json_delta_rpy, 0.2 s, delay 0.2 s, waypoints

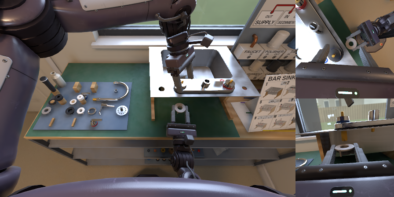R 425 -140 174, 98 -7 18, -7 -100 0, 45. L 464 -142 299, -25 -33 -91, -79 61 0, 78. Base. Head 0 53. Camera 128 -1 645, 60 0 -80, 0 -100 0

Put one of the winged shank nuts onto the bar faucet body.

{"right": {"position": {"x": -0.7, "y": 0.5, "z": -0.1}, "grip": 0.32}, "left": {"position": {"x": 22.7, "y": -32.7, "z": 0.0}, "rotation": {"roll": -3.8, "pitch": 2.8, "yaw": 16.5}}, "base": {"forward": 0.3, "left": -0.6, "turn_left": 0.0}, "head": {"pan": 0.2, "tilt": -0.6}}
